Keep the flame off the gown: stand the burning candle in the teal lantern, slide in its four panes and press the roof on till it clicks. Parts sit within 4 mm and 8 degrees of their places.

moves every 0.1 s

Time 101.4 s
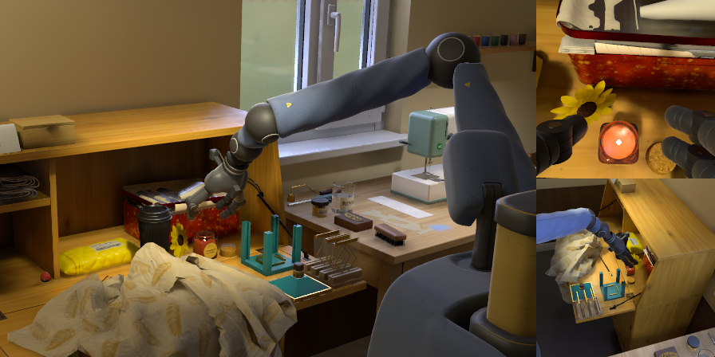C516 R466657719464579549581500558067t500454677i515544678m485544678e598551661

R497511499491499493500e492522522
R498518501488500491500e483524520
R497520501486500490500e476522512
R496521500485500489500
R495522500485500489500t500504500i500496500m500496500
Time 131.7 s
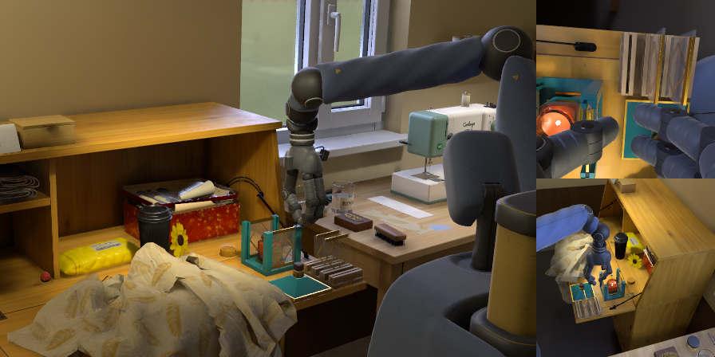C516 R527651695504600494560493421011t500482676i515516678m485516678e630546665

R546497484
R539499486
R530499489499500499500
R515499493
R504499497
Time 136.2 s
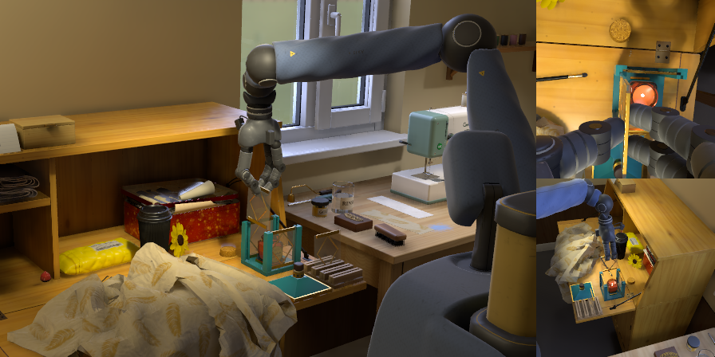C516 R498634699502599511580492560000t500490676i515509678m485510677e602540647

hold
R500500499500501500500
R500501499500502500500
R499502499
R499503499500501500500
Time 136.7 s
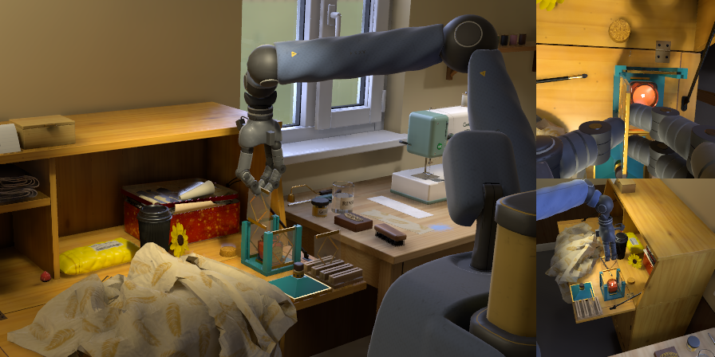C516 R498635700502599511581492558000t500490676i515509678m485510677e602541648

R500503498
R501503498
R500503499498500498500
R498503500497500497500
R496503502496500497500
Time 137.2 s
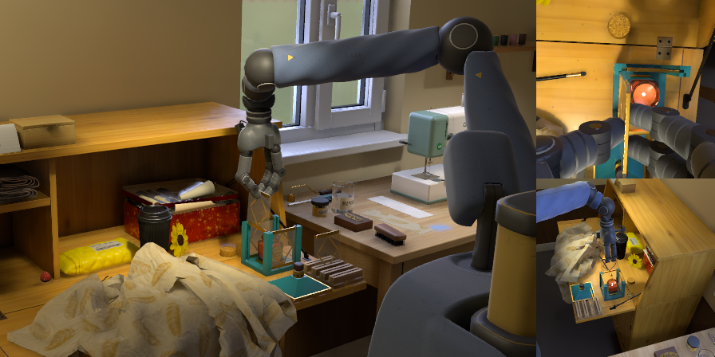C516 R498638700504600508581492558000t500490676i515509678m485510677e599542649

R497502502496500497500
R498500501
hold
hold
hold
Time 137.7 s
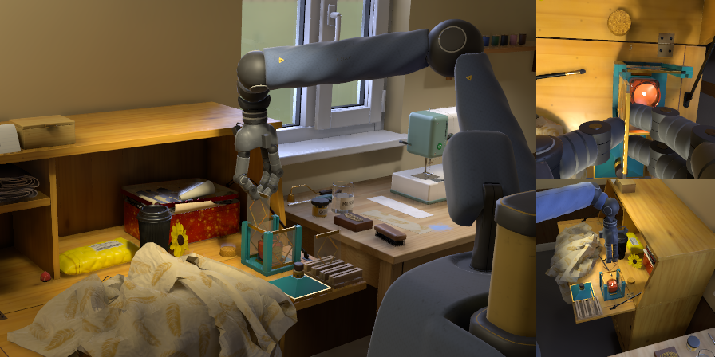C516 R497638701507600505581492558000t500490676i515509678m485510677e595543648

R499507499
R499516498
R499523499
R499526499
R499527499
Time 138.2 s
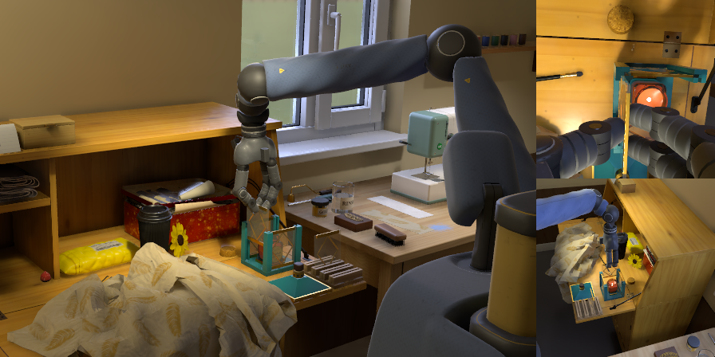C516 R497648701507600505581492558000t500490676i515509678m485510677e596546654

R499527498
R499523498
R500520498499500500500
R500513499
R499507499t500513494i500489495m500490496
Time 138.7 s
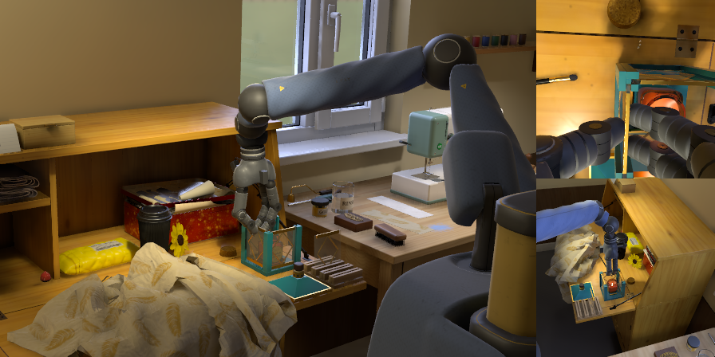C516 R497661701507600504581492558000t500490676i515509678m485510677e596552661

R499504498t500504499i500496499m500497499
R500503498t500499500i500501500m500501500
R500503498500500500500t500498500i500502500m500502500
Rt500497500i500503500m500503500
Rt500496500i500504500m500504500
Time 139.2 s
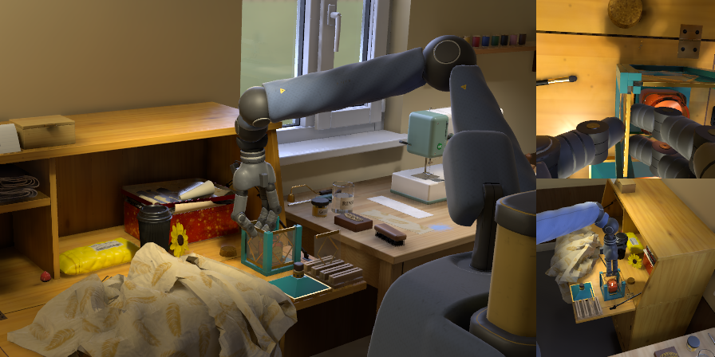C516 R497662701507600504581492558001t500488676i515511678m485512677e596552662

hold
R500497499t500497500i500503500m500502500
R500490499t500498500i500502500
R500482499500501500500i500502500m500501500
R504477498500505500500t500499500
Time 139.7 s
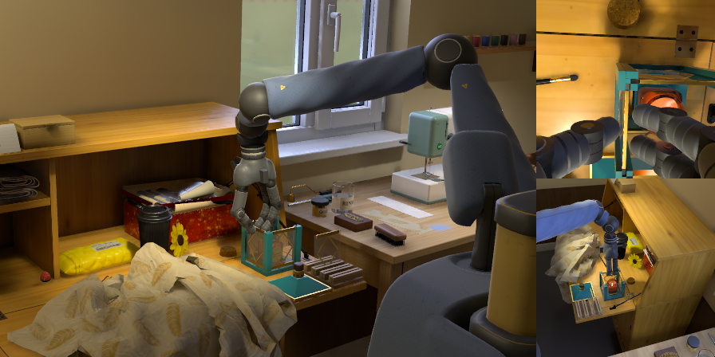C516 R497659701507600504581492558010t500483676i515516678m485515677e597551660

R509477497501510500500
R517480496501517500500
R524486495500524500500
R531492495500531500500
R534497494500535499500
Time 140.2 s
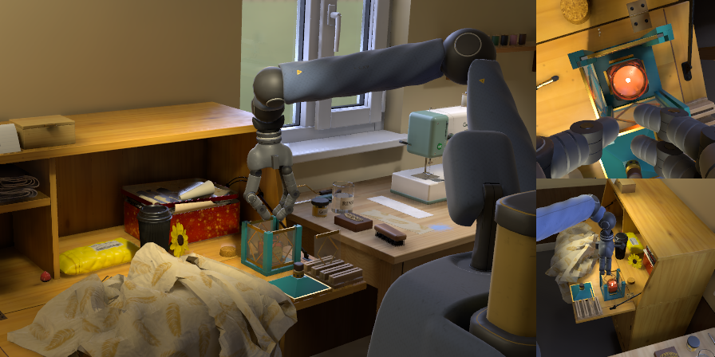C516 R508650699507600502597493523011t500483676i515516678m485516678e608549663

R536499494500536499500e531498507
R536499493500537499500e533496504
R537498492500537499500e537502509
R536499494500536500500e537500504
R535500495500535500500e536500502
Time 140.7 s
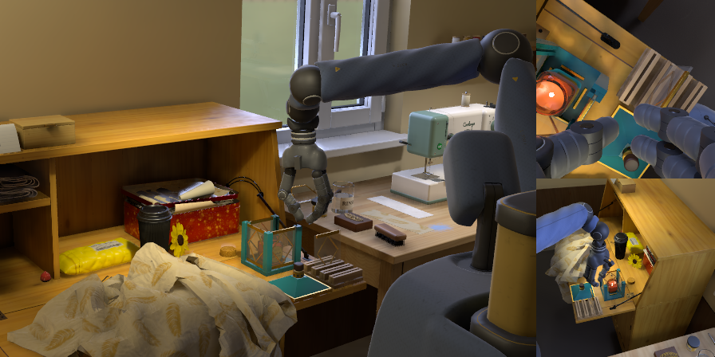C516 R529650697506600497589493454011t500483676i515516678m485516678e629548666

R532498493500533499500e535505508
R526499495499527499500e529508510
R519500497499520500500
R510499497500510499500
R502498498500503499500
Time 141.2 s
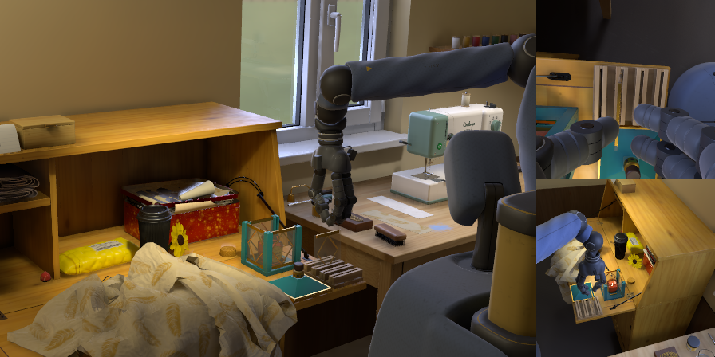C516 R542650695504600494560493421011t500483676i515516678m485516678e644550670

hold
hold
R499505500500499500500
R498512501
R498516501
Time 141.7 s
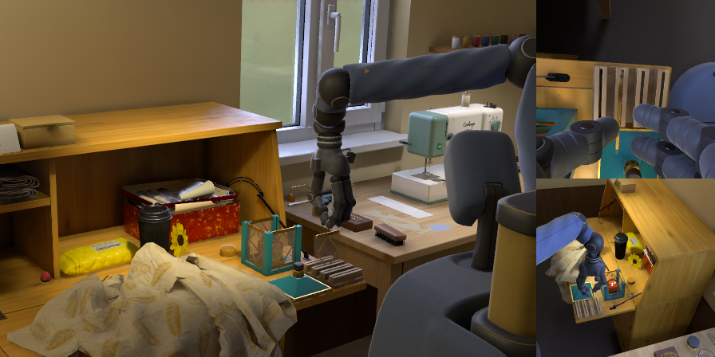C516 R541652695505600494561492421011t500483676i515516678m485516678e644552671

R499516500500499500500
R501513499
R501510497
R501507496
R501505496t500503500i500496500m500497500
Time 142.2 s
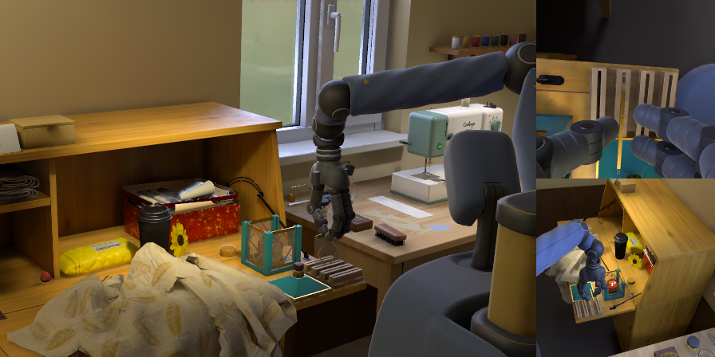C516 R541660695505600494561492421011t500483676i515516678m485516678e644555675

R501503497t500504500i500495500m500496500
Ri500495500
R500500499t500504501i500495500m500496501
Rt500504501i500495500m500496501
Rt500504500i500495500m500496500
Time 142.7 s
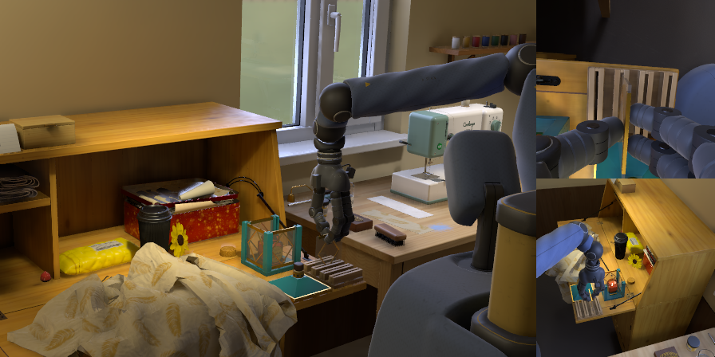C516 R542662695505600494561492421001t500487677i515511678m485512678e645556676

Rt500503499i500497499
R500498499t500510495i500492496m500493496
R500492499t500517491i500487493m500488494
R499483499t500519490i500485493m500486493e499492492
R499471498m500486494e498487486
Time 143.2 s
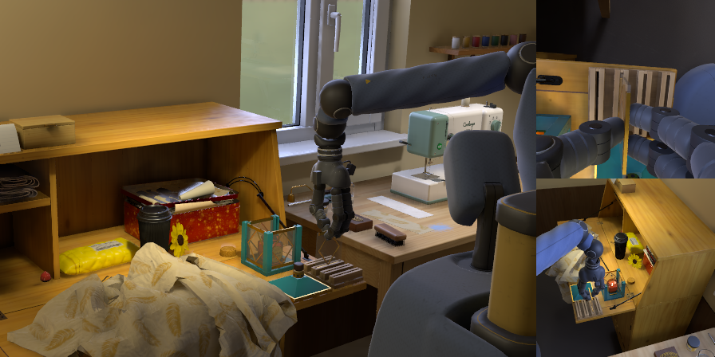C516 R542658695505600494561492421000t500489676i515509678m485510678e645554674

R499461498e497484482
R498455499500499500500e492475470
R497452501500496500500e486468460
R493457504501489499500e480472464
R489468507502482499500e475480473
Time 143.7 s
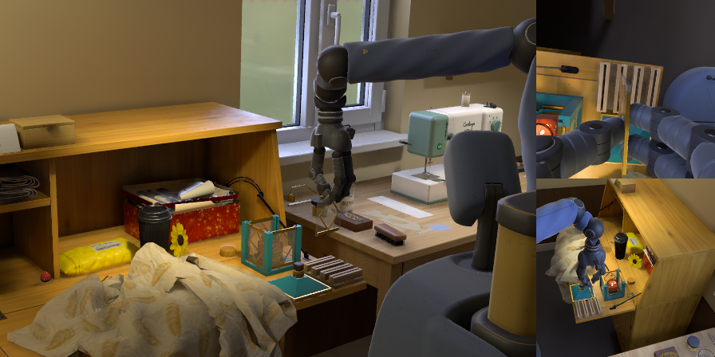C516 R540635696505600494568492427000t500490676i515509678m485509678e640540657

R485482510502475499500e472487479
R482492513502468500500e472494488
R480497514502464500500e473497492
R479500514502463500500
R479500513503462500500e479500497
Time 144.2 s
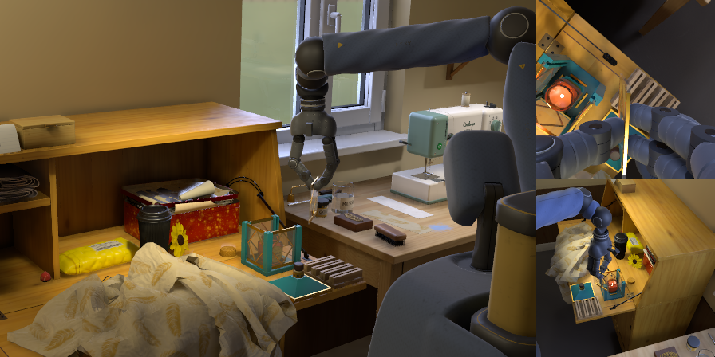C516 R530631703507600501597493478000t500490676i515509678m485509678e624536648

R479500514503462500500e485507509
R480501514503463500500e487508510
R481501514503464500500e490509511
R483501510502469500500e492508511
R486503508501475500500e495508512
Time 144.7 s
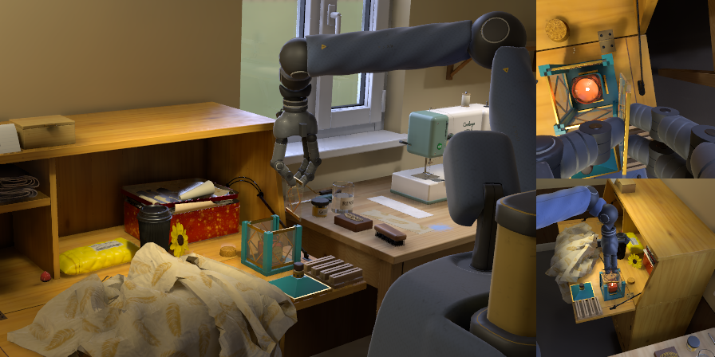C516 R519632711504600509589493544000t500490676i515509678m485509678e617539651

R491504505501483500500e499508513
R495504503501491500500e501508512
hold
R499499498
hold
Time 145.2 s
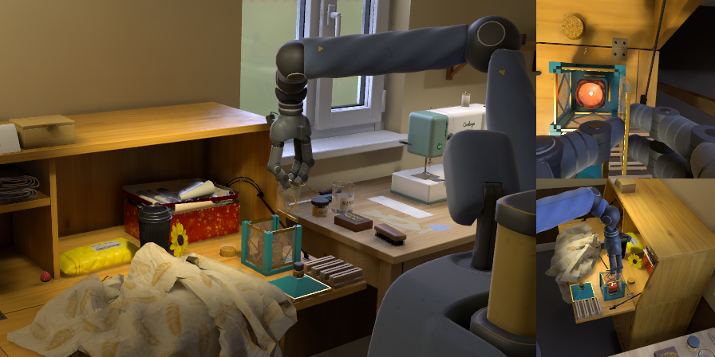C516 R517634713502599511580492559000t500490676i515509678m485509678e616541655

hold
R499500500
R499501500
R499502499
R499503498501500499500
